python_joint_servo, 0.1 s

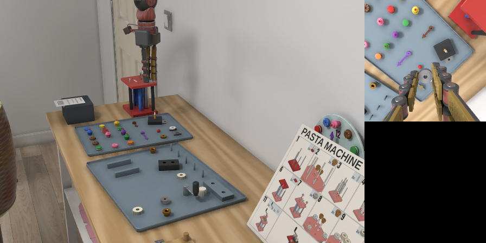R joints 3 32 24 70 0 54 56, 721 -32 214, 0 0 -100, 85 52 0, 22. Torso joints 311. Base. Camera -209 -1566 745, 54 76 -37, 81 -58 -1
arm.servo_j([0.048, 0.555, 0.422, 1.218, 0.001, 0.945, 0.977])
arm.gripper.move(0.022)
torso.move(0.311)
base.move(0.000, 0.000, 0.000)

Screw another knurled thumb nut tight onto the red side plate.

arm.servo_j([-0.013, 0.639, 0.372, 1.116, 0.009, 1.012, 0.894])
arm.gripper.move(0.018)
